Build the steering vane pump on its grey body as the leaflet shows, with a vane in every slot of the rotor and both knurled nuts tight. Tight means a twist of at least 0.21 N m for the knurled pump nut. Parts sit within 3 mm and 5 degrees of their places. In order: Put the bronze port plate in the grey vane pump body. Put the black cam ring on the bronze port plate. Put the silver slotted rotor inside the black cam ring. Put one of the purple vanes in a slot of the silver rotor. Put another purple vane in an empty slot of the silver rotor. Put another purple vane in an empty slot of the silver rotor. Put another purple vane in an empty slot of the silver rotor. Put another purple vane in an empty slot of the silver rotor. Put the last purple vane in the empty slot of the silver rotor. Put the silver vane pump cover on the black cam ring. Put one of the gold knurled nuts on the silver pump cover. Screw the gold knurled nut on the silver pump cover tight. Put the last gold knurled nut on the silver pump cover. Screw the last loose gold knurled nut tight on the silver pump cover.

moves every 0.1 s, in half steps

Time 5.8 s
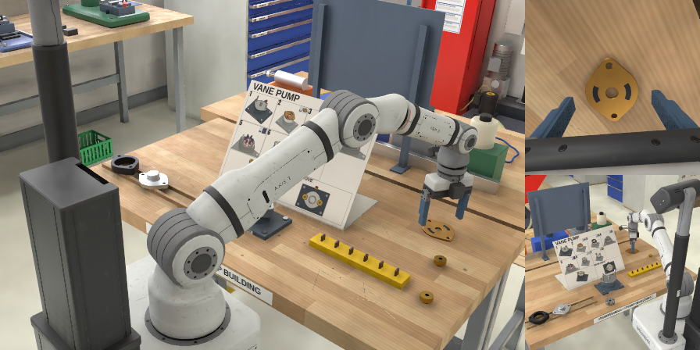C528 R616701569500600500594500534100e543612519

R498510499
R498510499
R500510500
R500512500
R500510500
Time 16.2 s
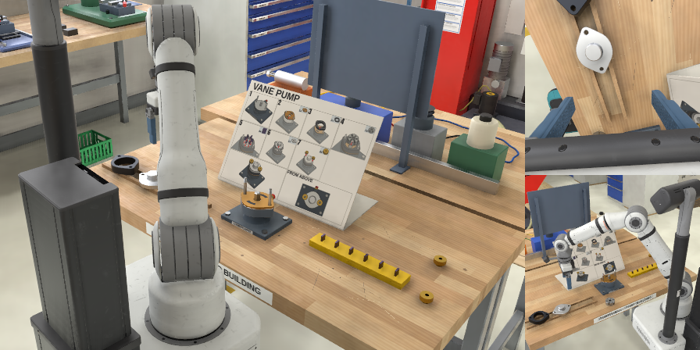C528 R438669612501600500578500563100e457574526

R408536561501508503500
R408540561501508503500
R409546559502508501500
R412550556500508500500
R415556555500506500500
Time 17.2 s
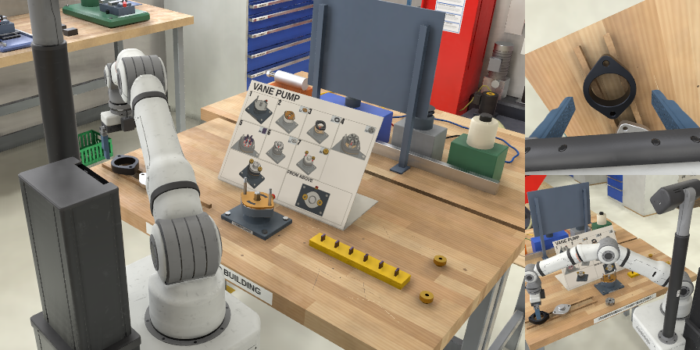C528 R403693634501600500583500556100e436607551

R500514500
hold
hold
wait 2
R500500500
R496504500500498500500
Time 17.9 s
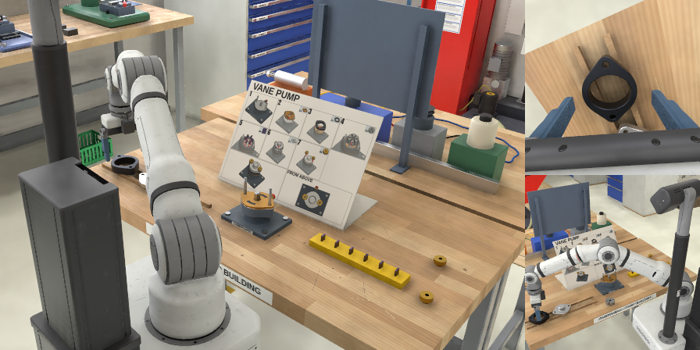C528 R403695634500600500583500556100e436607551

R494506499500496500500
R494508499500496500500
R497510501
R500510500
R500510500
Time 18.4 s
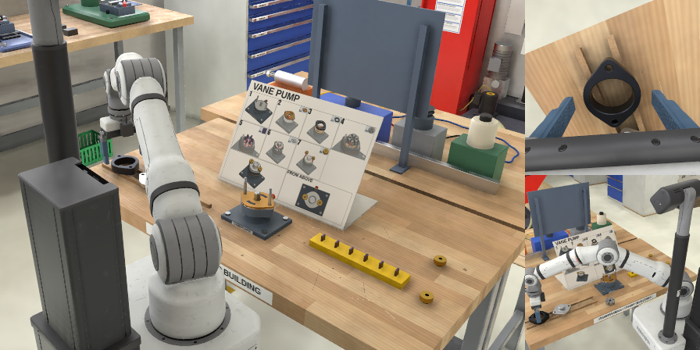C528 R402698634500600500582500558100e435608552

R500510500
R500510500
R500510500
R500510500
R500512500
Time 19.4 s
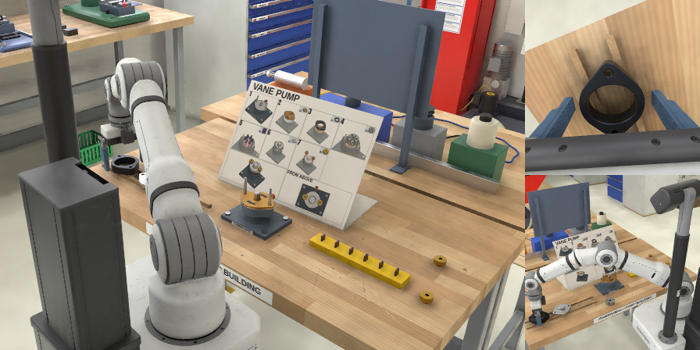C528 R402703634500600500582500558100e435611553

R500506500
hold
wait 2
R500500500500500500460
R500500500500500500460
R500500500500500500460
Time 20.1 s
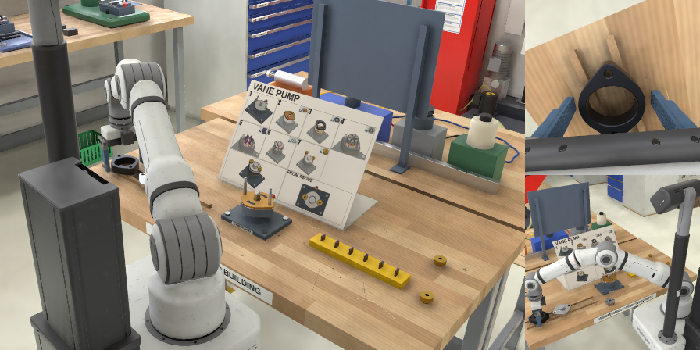C528 R402704634500600500582500558094e435611553

R500498500500500500460
R500498500500500500460
R500498500500500500460
R500498500500500500490
R500498500500500500490
R503486499500500500490
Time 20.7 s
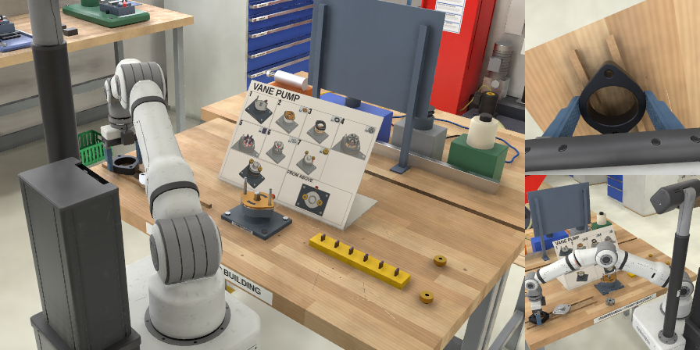C528 R402704634500600500582500558080e435611553

R506458496
R517426492500498500500
R534402485500496500500
R554402479500494500500
R573410472500494500500
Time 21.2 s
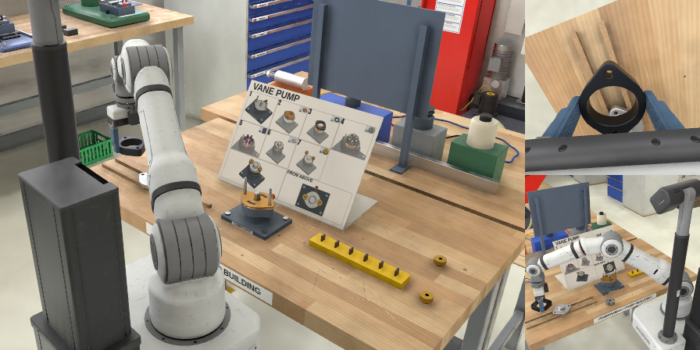C528 R408687632500600500580500560080e439600548

R584426466500494500500
R593438461500494500500
R597450457500492500500
R601458454498492499500
R601464452498492499500
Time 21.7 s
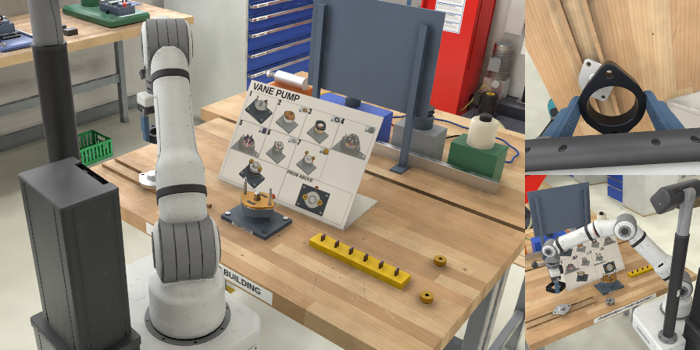C528 R434672622500600500576500565080e452583536

R600470450498492499500
R600476445500490500500
R600482441500490500500
R599486438501490498500
R596490434501492498500
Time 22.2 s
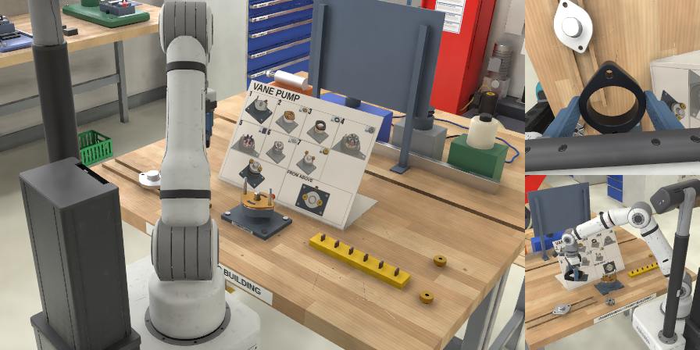C528 R457668609500600500571500570080e464571523

R594492431498492499500
R593496428498492499500
R591500427500492500500
R589504427500494500500
R586506423498494499500
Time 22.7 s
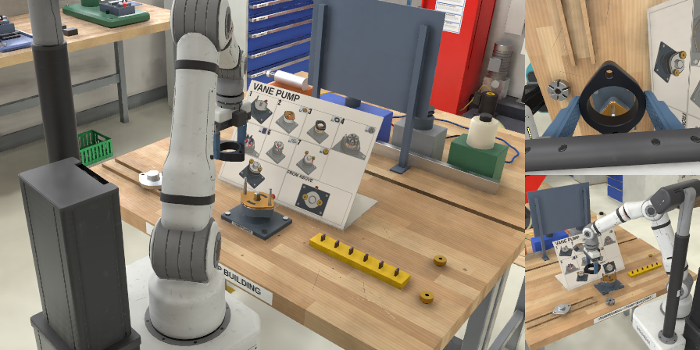C528 R480668591499600500566500575080e472564509

R584512422499494497500
R578518426
R568522434
R549524452
R525524474
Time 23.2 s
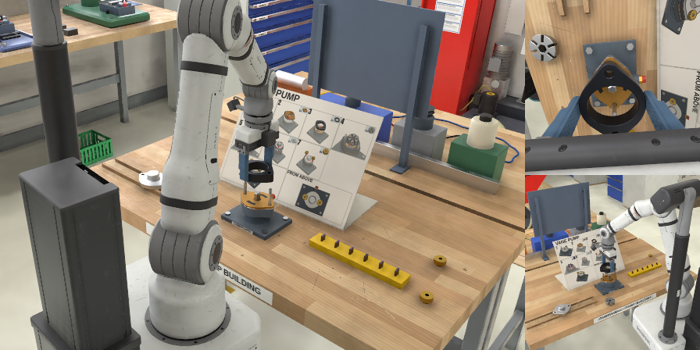C528 R499674574500600500564500577080e476561500

R509518491
hold
R500500500
hold
hold
R500498500
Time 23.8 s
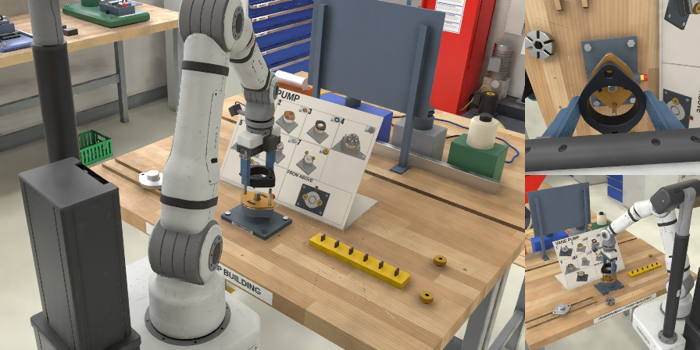C528 R499676574500600500564500577080e477562501

R500502500
R500506500
R500508500
R501508498
R501508498
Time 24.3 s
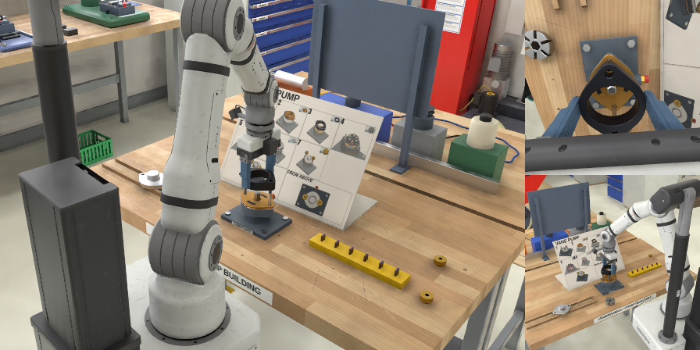C528 R499679574500600500564500577080e477562503

R500508500
R500510500
R500510500
R500508500
R500506500
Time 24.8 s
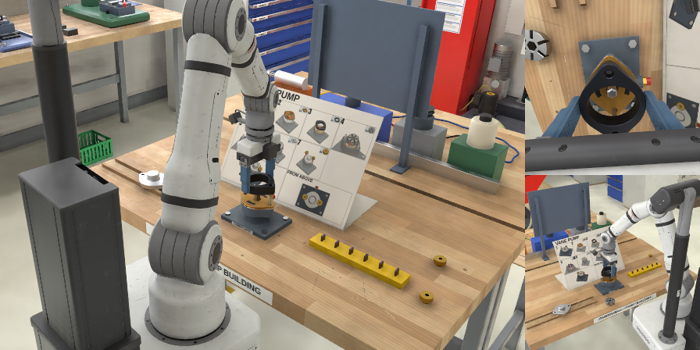C528 R499682574500600500564500577080e478563504

R500508500
R500508500
R500508500
R500506500
R500508500
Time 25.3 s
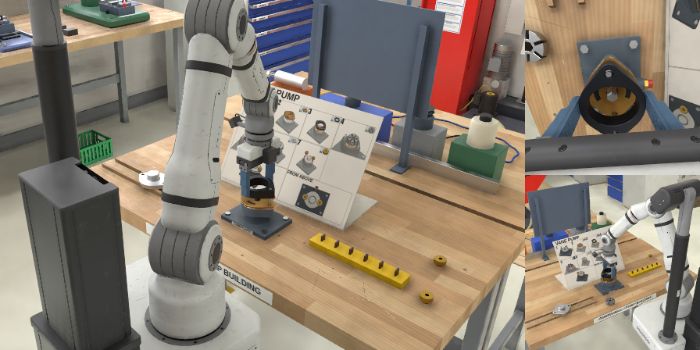C528 R499684574500600500564500577080e479564506

R500508500
R500508500
R500508500
R500508500
R500508500
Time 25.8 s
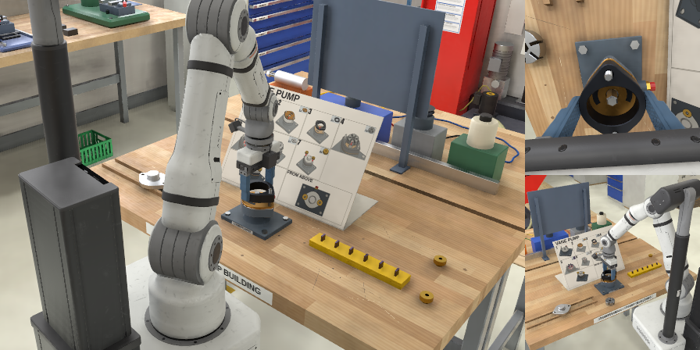C528 R499687574500600500564500577080e479564508

R500508500
R500508500
R500508500
R500508500500500500514
hold
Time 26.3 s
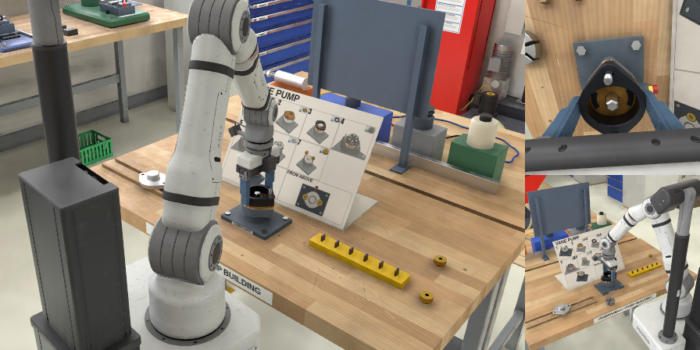C528 R499690574500600500564500577080e480565510

hold
R501500498
hold
hold
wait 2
R500474500
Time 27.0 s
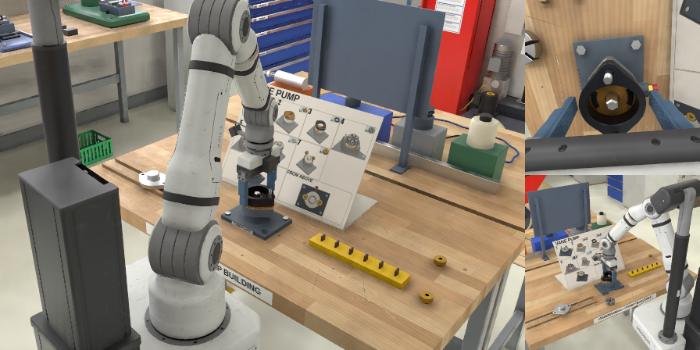C528 R499690573500600500564500577094e480565510

R498448499500500500476
R493418492500502500500
R483410479500506500500
R466422460500510500500
R444450439500514500500
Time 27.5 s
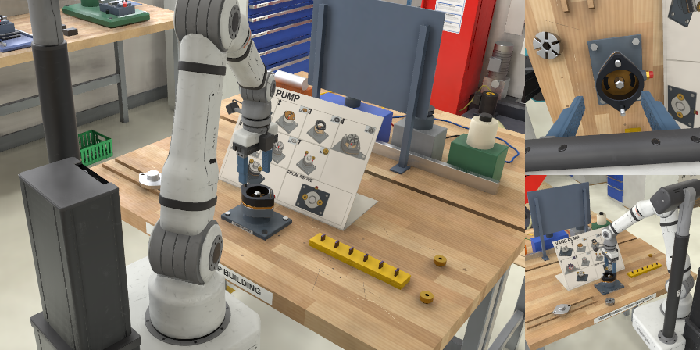C528 R496672570500600500567500574070e475560496

R424490436499518502500
R411522445499520502500
R408548466499520502500
R408564484500520500500
R417578499500520500500
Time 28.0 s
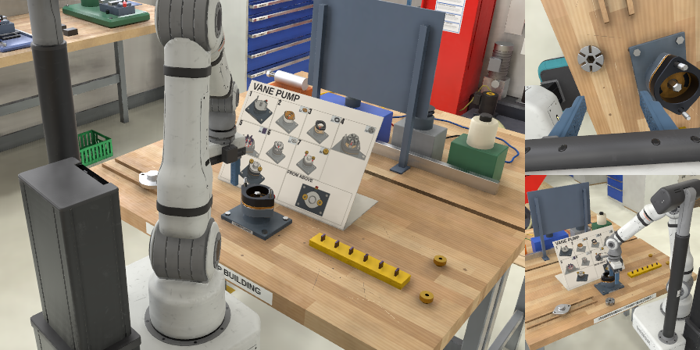C528 R475678558500600500578499562070e469558487

R427586506499518502500
R448582507499512502500
R469570505
R487552505
R495534502
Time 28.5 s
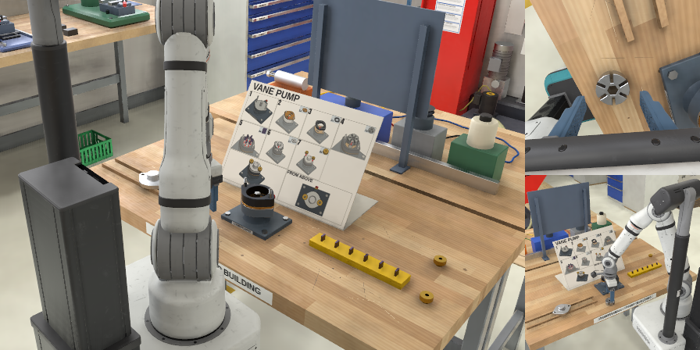C528 R463696559500600500583500555070e466562504

R498516499
hold
hold
R502500501500502500500
hold
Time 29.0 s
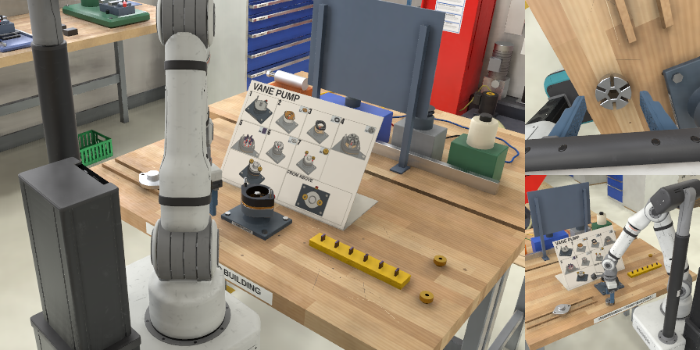C528 R463698559500600500584500555070e466563505

R500500500
hold
R500502500
R501506503500498500500
R500508504
R501510503
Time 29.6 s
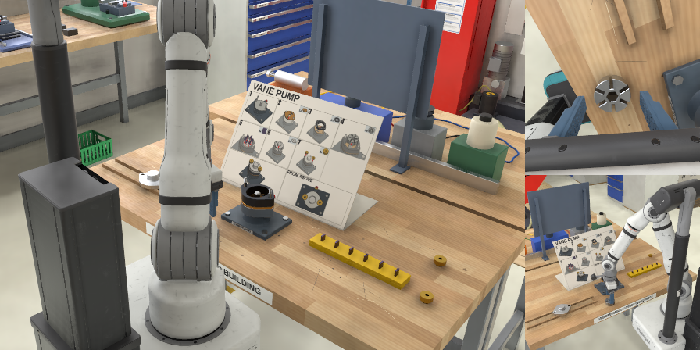C528 R463699560500600500583500555070e466563507

R500510500
R500510500
R500510500
R500510500
R500512500
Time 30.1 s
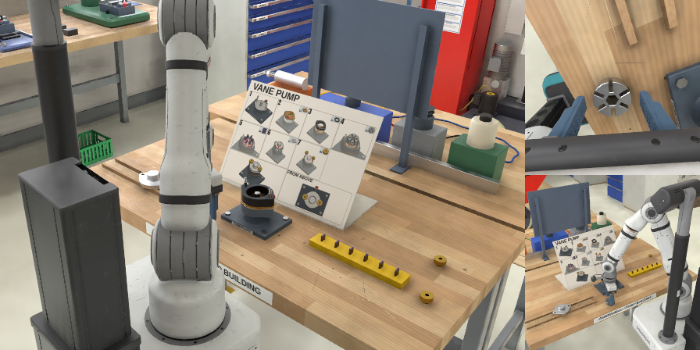C528 R463702560500600500583500555070e466564509

R500510500
R500508500
hold
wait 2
R500500500500500500460
R500500500500500500460
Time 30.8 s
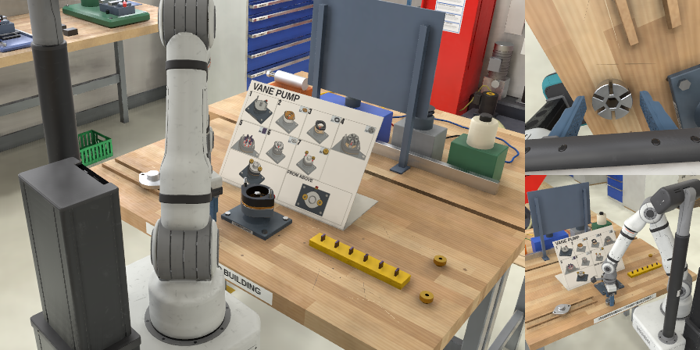C528 R463704560500600500583500555070e466565511

R500500500500500500460
R500500500500500500460
R500500500500500500460
R500500500500500500490
R500486500500500500490
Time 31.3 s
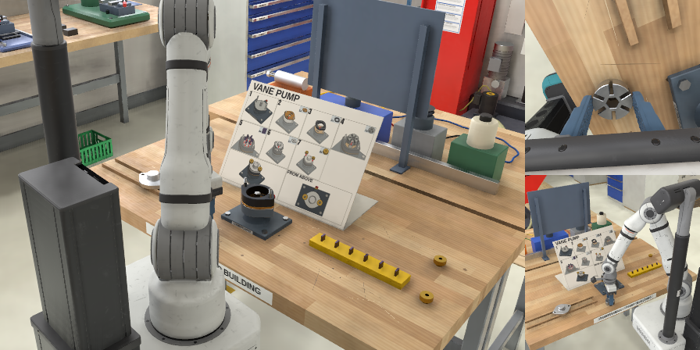C528 R463704560500600500583500555051e466565511

R502462501500502500490
R505432503
R514406504500506500500
R526394510500510500500
R539394516500512500500
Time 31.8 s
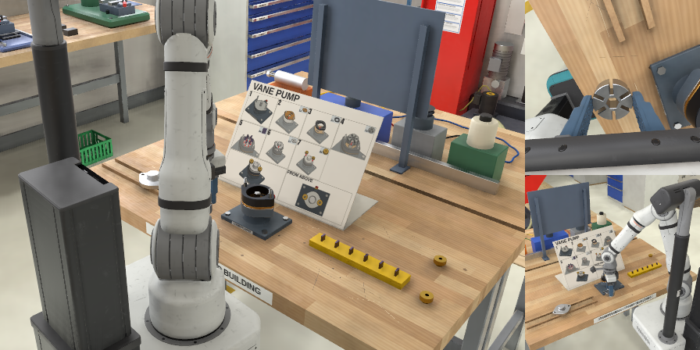C528 R465689561500600500585500553051e467560496

R551402519500512500500
R564410523500514500500
R577424529500514500500
R590442535500514500500
R593472537499512497500
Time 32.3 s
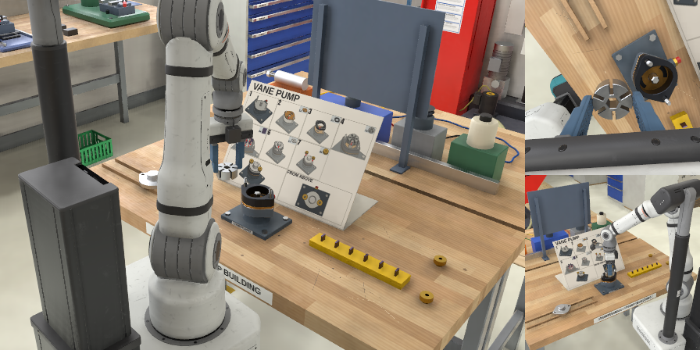C528 R483666567499600500591501542051e470558488

R592504534499512497500
R575538528501508498500
R551566519500506500500
R528570511500504500500
R511556505
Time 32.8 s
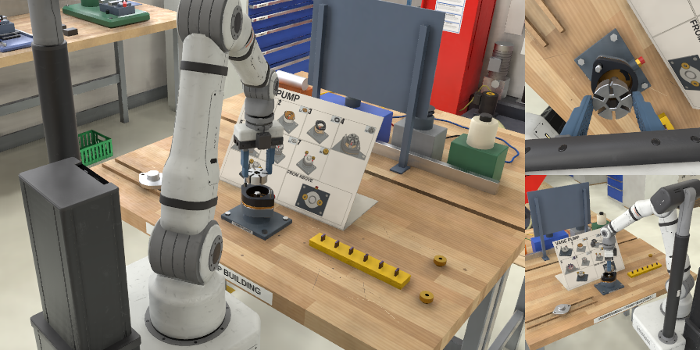C528 R499675573499600499594501535051e477562501

R502530501
R498512499
hold
hold
hold
R500500500
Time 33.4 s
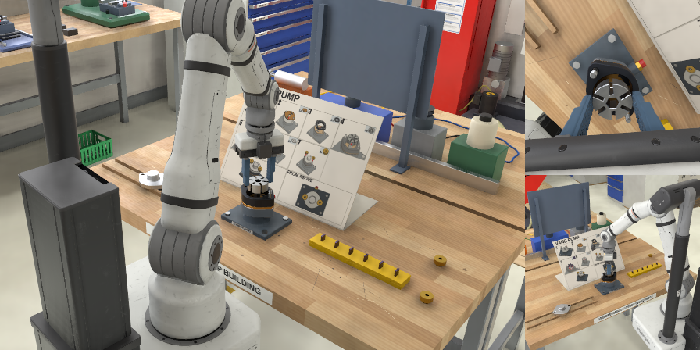C528 R499679574500600500594500535051e478562503

R500504500
R500508500
R500510500
R500508500
R500508500
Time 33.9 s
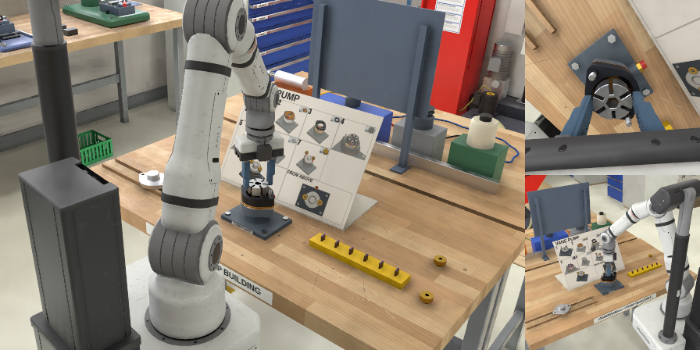C528 R499682574500600500594500535051e478563505

R500508500
R498508499
R500508500
R500508500
R500508500
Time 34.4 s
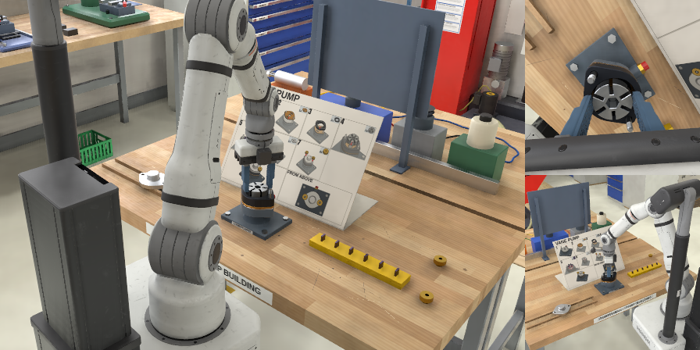C528 R499684574500600500594501535051e479564506

R500508500
R500508500501500498514
R500504500500500500513
hold
R500500500500500500500
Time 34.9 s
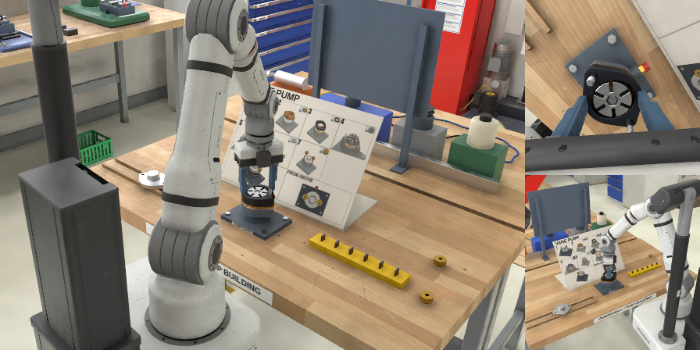C528 R499686574500600500594500535064e479564507

hold
hold
hold
hold
R501476498
R503452497500502500460
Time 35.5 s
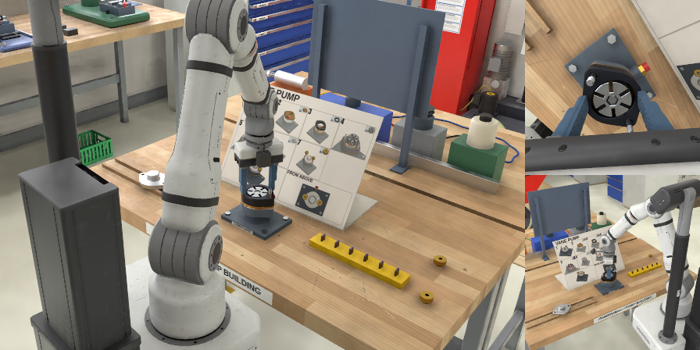C528 R499686574500600500594500535064e479564506

R516432490500514500460
R532432478500528500460
R557452462500544500500
R576480449500554500465
R585510445500562500500
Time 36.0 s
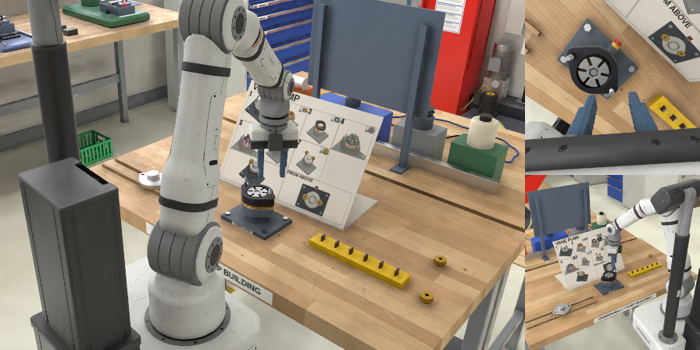C528 R510672567500600500600500508037e479560496

R585528445500566500500
R582542446498568499500
R582550447498568499500
R578560450498564499500
R572564454500556500500
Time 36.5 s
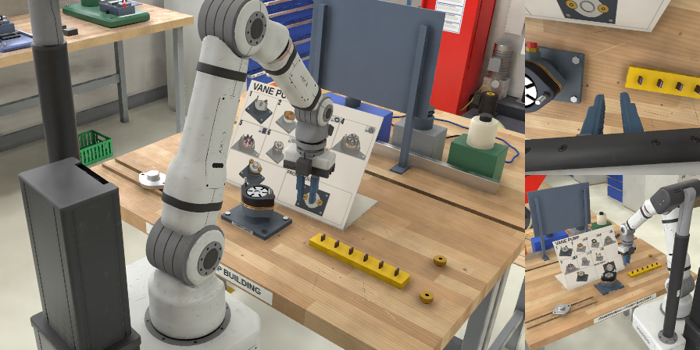C528 R531682554500600500588500452020e488562497

R557564462500540500500
R541560473499522497500
R522546486499510497500
R509530495
R503514499
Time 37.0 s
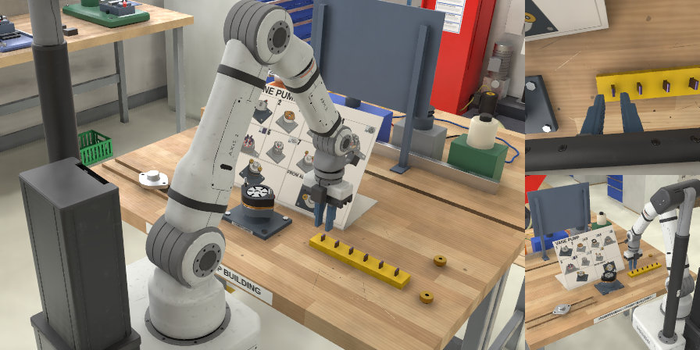C528 R540695548500600500577500436020e497566502

hold
hold
hold
R500502500
R500506500500498500500
R500510500
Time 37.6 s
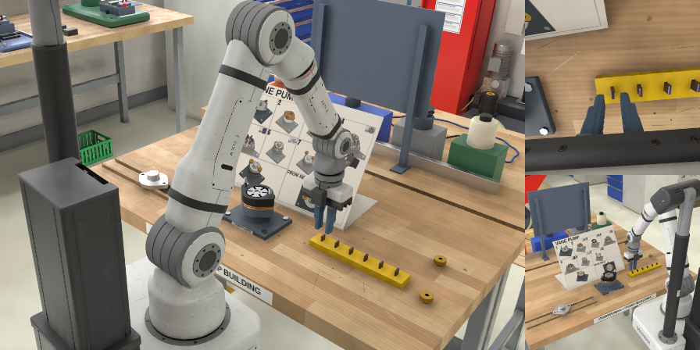C528 R540696548500600500577500436020e498567502

R500510500
R500510500
R500510500
R500510500
R500510500
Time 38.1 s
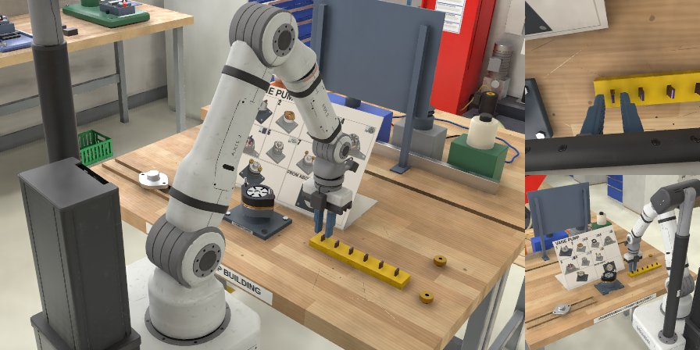C528 R540699548500600500577500436020e499568504

R500510500
R500510500
hold
R500502500
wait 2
R500500500500500500480
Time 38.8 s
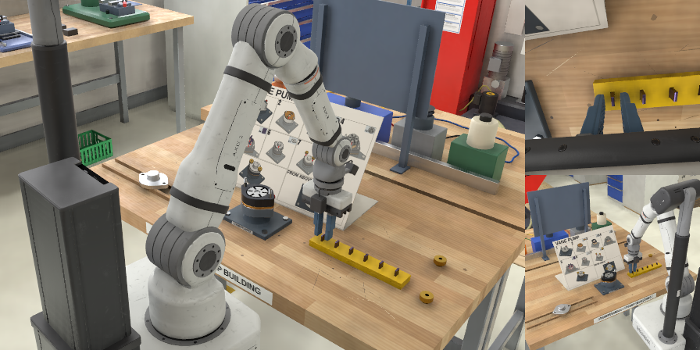C528 R540701548500600500577500436020e500568505

hold
hold
hold
hold
hold
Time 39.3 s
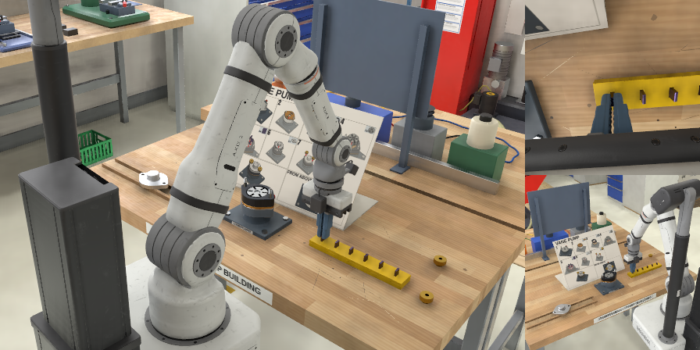C528 R540701548500600500577500436003e500568505

R497486501500502500500
R495464502500504500500
R483436508500512500500
R468416516500524500500
R454408527500536500500
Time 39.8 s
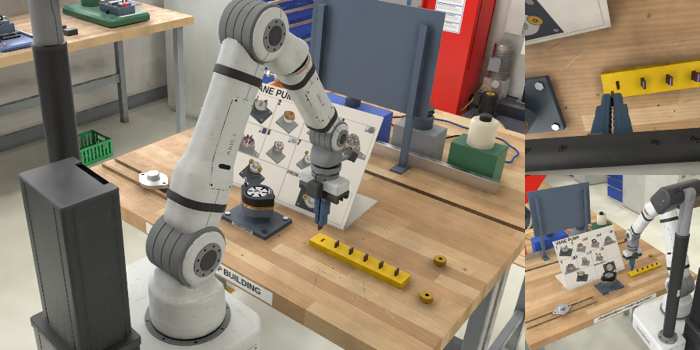C528 R537690549500600500571500430003e493564500

R443410533499544502500
R436418539501550503500
R430424542501552503500
R424430546500554500500
R418440548499556502500
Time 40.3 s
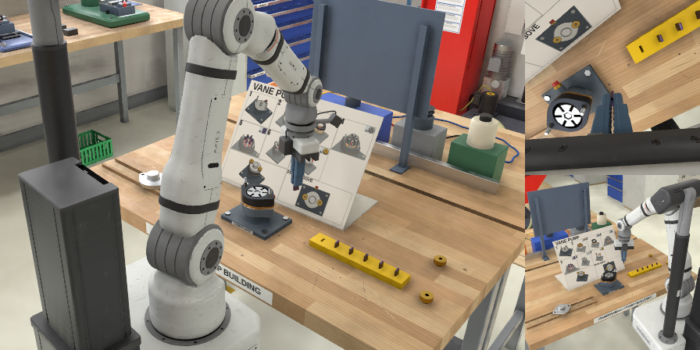C528 R521669559500600500536500407003e480559491

R412454552501556503500
R409472553501554503500
R412500552500548500500
R424534546500540500500
R445562534501530503500
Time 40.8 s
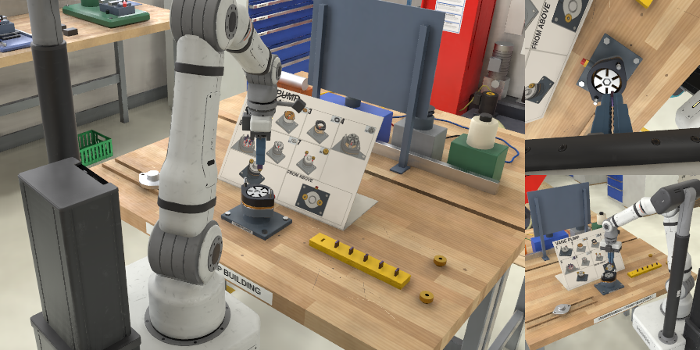C528 R499665572501600499493499400003e475559494

R468576521501520503500
R485570509502512501500
R495550502
R500528500
hold
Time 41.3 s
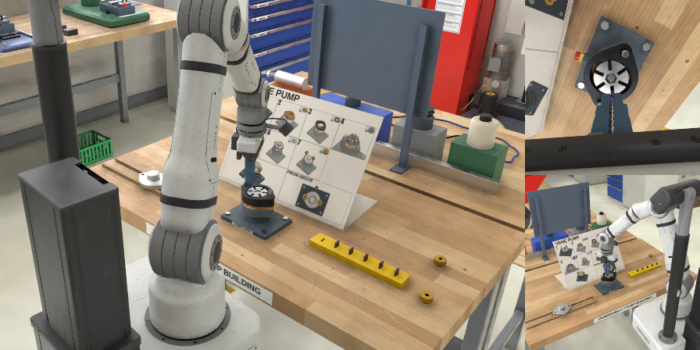C528 R494679574500600500483500401003e476562503

hold
hold
hold
R500502500
R498506499
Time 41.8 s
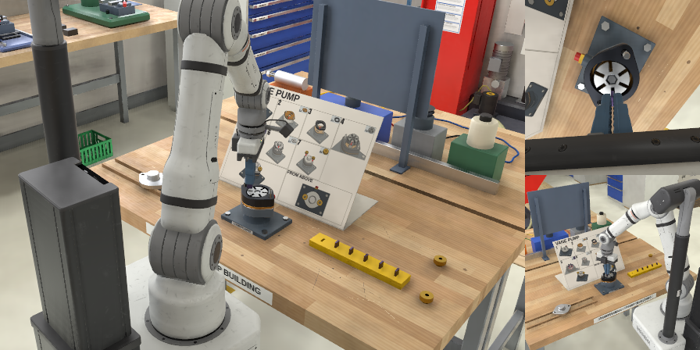C528 R495680574500600500483500401003e476562503

R498510499500498500500
R500512500
R500512500
R500512500
R500510500
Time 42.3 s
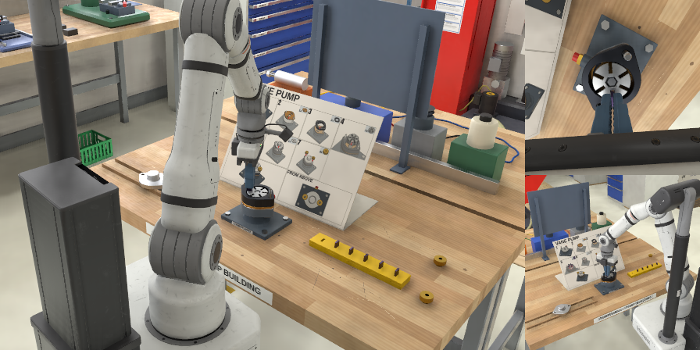C528 R494683574500600500484500401003e476563505

R500510500
R501510498
R501512498
R500510500500500500516
hold
